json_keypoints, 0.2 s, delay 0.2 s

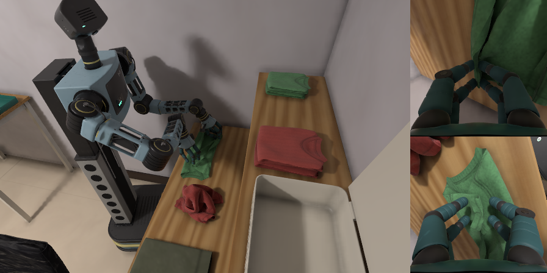R 401 -65 47, 27 -29 -92, -67 63 -40, 33, tips 18 -24 131, 19 25 131, -19 25 131, -19 -24 131. L 542 128 29, 52 -15 -84, -77 34 -54, 1, tips 18 6 131, 19 -11 132, -19 -8 132, -19 8 132. Base. Camera 494 -855 921, -2 74 -67, 100 -1 -5
{"right": {"points": [368.2, -30.9, 157.4, 418.7, -81.9, 57.7, 383.3, -48.7, 36.8], "thumb": [18.4, -24.4, 130.9], "index": [18.6, 24.6, 131.0], "middle": [-18.6, 24.5, 131.1], "ring": [-18.6, -24.0, 130.8]}, "left": {"points": [478.9, 145.2, 130.3, 533.6, 131.2, 24.0, 549.4, 124.2, 35.0], "thumb": [18.0, 6.2, 130.8], "index": [18.6, -10.5, 132.4], "middle": [-18.6, -8.0, 132.2], "ring": [-18.6, 7.7, 131.6]}, "base": [0.0, 0.0, 0.000]}

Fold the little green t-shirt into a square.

{"right": {"points": [368.3, -31.0, 157.4, 418.7, -81.9, 57.5, 383.5, -48.9, 36.8], "thumb": [18.4, -24.4, 131.0], "index": [18.6, 24.6, 131.1], "middle": [-18.6, 24.9, 131.0], "ring": [-18.6, -23.8, 130.8]}, "left": {"points": [501.3, 140.2, 132.2, 548.1, 128.8, 21.9, 564.0, 121.1, 31.2], "thumb": [18.3, -20.7, 113.4], "index": [18.6, 31.6, 101.1], "middle": [-18.6, 30.9, 101.4], "ring": [-18.6, -31.4, 101.3]}}
